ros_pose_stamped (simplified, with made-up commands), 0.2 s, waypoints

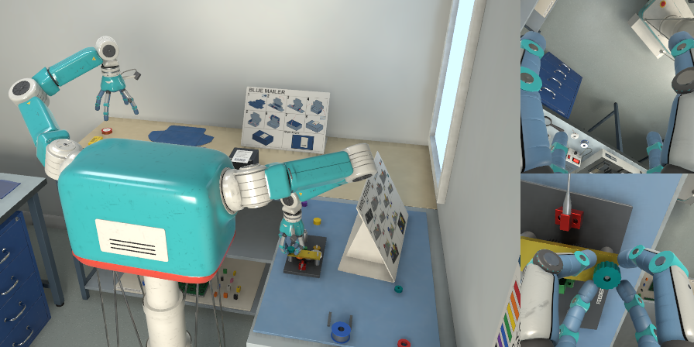R 320 -334 75, -1 1 -100, 52 85 0, 31, tips 0 -22 123, 22 0 122, 0 22 123, -22 0 123. L 416 308 486, 0 0 -100, 0 -100 0, 126, tips 0 73 123, 73 0 123, 0 -73 123, -73 0 123. Base. Camera -1081 -575 1175, 84 21 -49, 24 -97 0
right_pose: {position: {x: 0.3204, y: -0.3340, z: 0.0750}, orientation: {x: -0.270, y: -0.963, z: -0.001, w: 0.008}}
right_gripper: {position: 0.0311}
right_thumb: {thumb_x: 0.0000, thumb_y: -0.0223, thumb_z: 0.1226}
right_index: {index_x: 0.0220, index_y: 0.0000, index_z: 0.1225}
right_middle: {middle_x: 0.0000, middle_y: 0.0221, middle_z: 0.1230}
right_ring: {ring_x: -0.0223, ring_y: 0.0000, ring_z: 0.1229}
left_pose: {position: {x: 0.4160, y: 0.3085, z: 0.4856}, orientation: {x: 1.000, y: -0.001, z: -0.001, w: 0.001}}
left_gripper: {position: 0.1261}
left_thumb: {thumb_x: 0.0000, thumb_y: 0.0727, thumb_z: 0.1231}
left_index: {index_x: 0.0728, index_y: 0.0000, index_z: 0.1231}
left_middle: {middle_x: 0.0000, middle_y: -0.0728, middle_z: 0.1231}
left_ring: {ring_x: -0.0728, ring_y: 0.0000, ring_z: 0.1231}
base: {forward: 0.0000, left: 0.0000, turn_left: 0.000}

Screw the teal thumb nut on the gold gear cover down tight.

right_pose: {position: {x: 0.3201, y: -0.3341, z: 0.0753}, orientation: {x: -0.270, y: -0.963, z: -0.001, w: 0.008}}
right_gripper: {position: 0.0197}
right_thumb: {thumb_x: 0.0000, thumb_y: -0.0133, thumb_z: 0.1226}
right_index: {index_x: 0.0130, index_y: 0.0000, index_z: 0.1225}
right_middle: {middle_x: 0.0000, middle_y: 0.0171, middle_z: 0.1230}
right_ring: {ring_x: -0.0183, ring_y: 0.0000, ring_z: 0.1229}
left_pose: {position: {x: 0.4158, y: 0.3084, z: 0.4857}, orientation: {x: 1.000, y: -0.001, z: -0.001, w: 0.001}}
base: {forward: -0.0001, left: 0.0000, turn_left: 0.000}
